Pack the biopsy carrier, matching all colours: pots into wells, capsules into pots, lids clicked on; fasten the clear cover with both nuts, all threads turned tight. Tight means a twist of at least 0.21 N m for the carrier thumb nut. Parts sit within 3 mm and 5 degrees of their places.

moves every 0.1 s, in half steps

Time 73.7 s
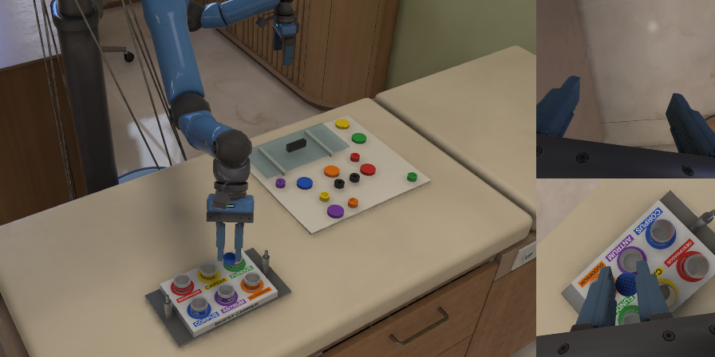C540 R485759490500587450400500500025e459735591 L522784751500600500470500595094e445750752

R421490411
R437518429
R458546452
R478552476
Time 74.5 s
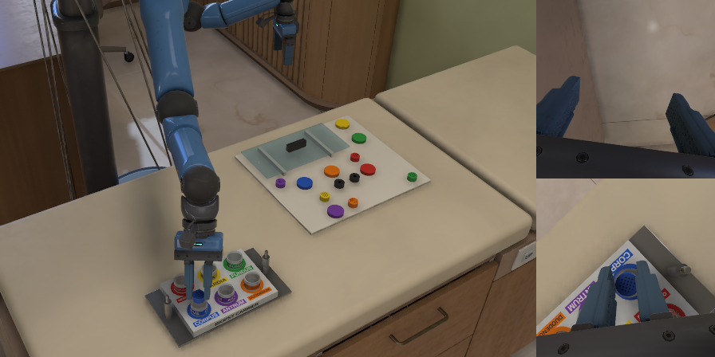C540 R473770475500587450400500500025e453728582 L522784751500600500470500595094e445750752

hold
hold
R500506502
R500514502
R500518500
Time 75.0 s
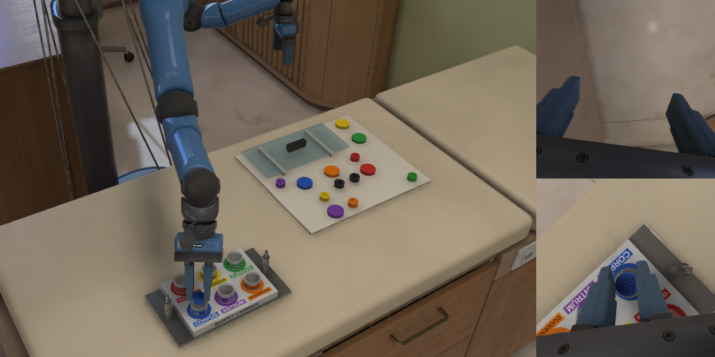C540 R473772476500587450400500500025e453728582 L522784751500600500470500595094e445750752

R500518500500500500523
R500512500
hold
hold
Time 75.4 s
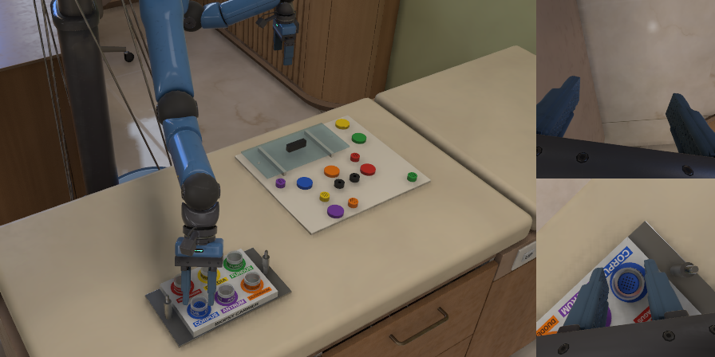C540 R473775475500587450400500500048e453728582 L522784751500600500470500595094e445750752

hold
hold
hold
hold
